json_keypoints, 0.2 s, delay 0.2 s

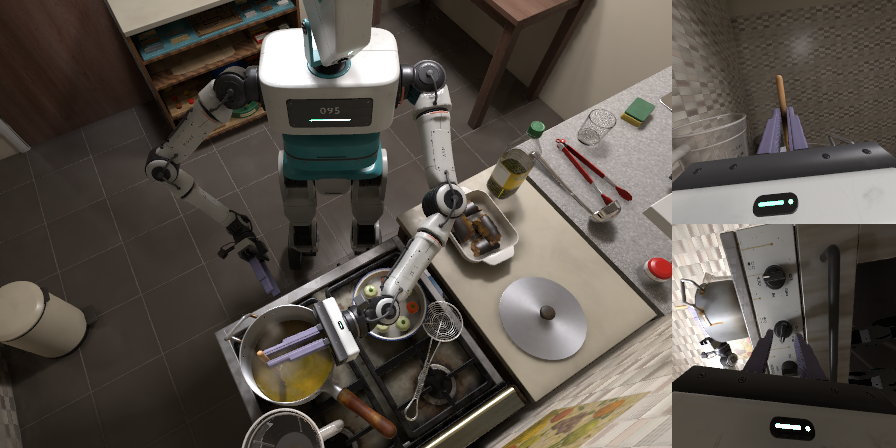R 436 -185 794, 87 49 0, -15 26 -96, 40. L 699 -123 1130, 41 -90 16, -91 -42 0, 11. Base. Camera 864 13 1978, -48 0 -88, 1 100 -1
{"right": {"points": [331.8, -244.1, 794.5, 440.6, -192.7, 823.0, 431.9, -177.3, 765.8]}, "left": {"points": [649.7, -15.3, 1110.5, 684.9, -129.5, 1129.7, 713.1, -116.6, 1129.6]}, "base": [0.0, 0.0, 0.000]}

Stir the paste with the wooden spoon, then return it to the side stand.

{"right": {"points": [331.6, -244.0, 794.5, 440.4, -192.4, 823.1, 431.6, -177.1, 765.9]}, "left": {"points": [643.3, 42.4, 1111.2, 689.5, -67.2, 1130.3, 707.6, -57.7, 1130.3]}}
